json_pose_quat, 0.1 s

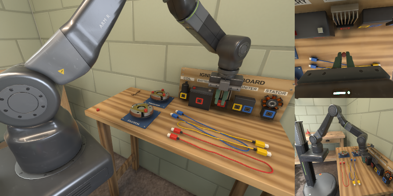R 631 -250 93, 15 3 -99, 24 -97 0, 14. Camera 39 -382 354, 66 62 -43, 69 -72 1
{"arm": {"position": [0.631, -0.250, 0.093], "rotation": [0.008, -0.990, -0.119, -0.078], "gripper": 0.014}}

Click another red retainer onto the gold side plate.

{"arm": {"position": [0.600, -0.205, 0.094], "rotation": [0.009, -0.990, -0.119, -0.077], "gripper": 0.000}}
